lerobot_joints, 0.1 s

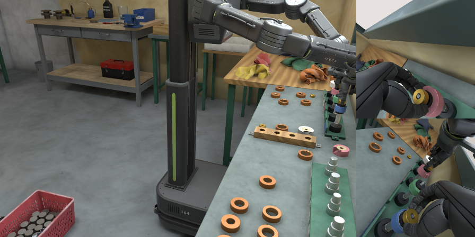R joints 76 30 -90 53 121 -63 -77, 610 -154 141, 0 0 -100, 5 100 0, 22, tips 12 21 104, 20 55 105, 6 56 105, -8 34 55, -18 33 50. L joints 92 -7 -130 52 87 -81 129, 608 45 139, 0 0 -100, -39 -92 0, 23, tips 13 -22 105, 20 -57 106, 5 -57 105, -8 -34 56, -18 -33 50. Torso joints 781. Base. Camera 442 -1351 563, -35 83 -43, 92 39 0
{"right_j1.pos": 75.6, "right_j2.pos": 29.8, "right_j3.pos": -90.2, "right_j4.pos": 52.7, "right_j5.pos": 121.3, "right_j6.pos": -63.1, "right_j7.pos": -76.9, "right_grip.pos": 28, "right_thumb_x.pos": 12.4, "right_thumb_y.pos": 20.9, "right_thumb_z.pos": 104.4, "right_index_x.pos": 20.3, "right_index_y.pos": 55.5, "right_index_z.pos": 105.4, "right_middle_x.pos": 5.6, "right_middle_y.pos": 56.5, "right_middle_z.pos": 105.1, "right_ring_x.pos": -8.3, "right_ring_y.pos": 33.8, "right_ring_z.pos": 55.3, "right_little_x.pos": -18.1, "right_little_y.pos": 32.9, "right_little_z.pos": 50.2, "left_j1.pos": 91.6, "left_j2.pos": -7.4, "left_j3.pos": -130.5, "left_j4.pos": 52.0, "left_j5.pos": 86.7, "left_j6.pos": -81.0, "left_j7.pos": 129.0, "left_grip.pos": 28, "left_thumb_x.pos": 12.6, "left_thumb_y.pos": -21.5, "left_thumb_z.pos": 105.0, "left_index_x.pos": 19.7, "left_index_y.pos": -56.7, "left_index_z.pos": 106.1, "left_middle_x.pos": 5.1, "left_middle_y.pos": -57.0, "left_middle_z.pos": 105.3, "left_ring_x.pos": -8.1, "left_ring_y.pos": -33.9, "left_ring_z.pos": 55.5, "left_little_x.pos": -17.6, "left_little_y.pos": -33.1, "left_little_z.pos": 49.6, "t1.pos": 780.7, "forward.pos": 0.0, "left.pos": 0.0, "turn_left.pos": 0.0}

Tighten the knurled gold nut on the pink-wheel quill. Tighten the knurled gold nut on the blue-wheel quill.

{"right_j1.pos": 76.3, "right_j2.pos": 34.2, "right_j3.pos": -92.6, "right_j4.pos": 61.8, "right_j5.pos": 118.0, "right_j6.pos": -53.4, "right_j7.pos": -62.6, "right_grip.pos": 25, "right_thumb_x.pos": 13.4, "right_thumb_y.pos": 27.3, "right_thumb_z.pos": 102.9, "right_index_x.pos": 19.3, "right_index_y.pos": 52.5, "right_index_z.pos": 104.4, "right_middle_x.pos": 5.1, "right_middle_y.pos": 54.5, "right_middle_z.pos": 104.1, "right_ring_x.pos": -8.4, "right_ring_y.pos": 33.8, "right_ring_z.pos": 54.7, "right_little_x.pos": -17.5, "right_little_y.pos": 32.8, "right_little_z.pos": 49.7, "left_j1.pos": 93.9, "left_j2.pos": -3.2, "left_j3.pos": -129.7, "left_j4.pos": 61.7, "left_j5.pos": 80.3, "left_j6.pos": -75.7, "left_j7.pos": 125.5, "left_grip.pos": 7, "left_thumb_x.pos": 13.6, "left_thumb_y.pos": -33.0, "left_thumb_z.pos": 102.0, "left_index_x.pos": 19.2, "left_index_y.pos": -50.8, "left_index_z.pos": 104.5, "left_middle_x.pos": 5.1, "left_middle_y.pos": -53.0, "left_middle_z.pos": 103.8, "left_ring_x.pos": -8.1, "left_ring_y.pos": -33.9, "left_ring_z.pos": 53.5, "left_little_x.pos": -17.9, "left_little_y.pos": -33.1, "left_little_z.pos": 49.1, "t1.pos": 779.9, "forward.pos": 0.1, "left.pos": 0.0, "turn_left.pos": 0.0}
